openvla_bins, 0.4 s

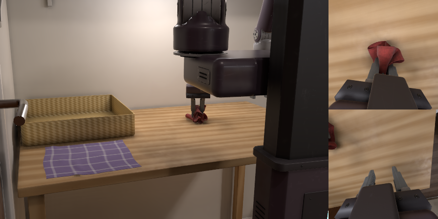R 361 -55 1356, -1 97 23, 97 -5 24, 50. L 135 18 1465, 0 95 30, 100 1 -4, 24. Base. Camera 379, 1 -97 -23

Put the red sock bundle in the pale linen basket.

128 128 128 128 128 128 134 122 80 112 132 121 126 35 128 128 128
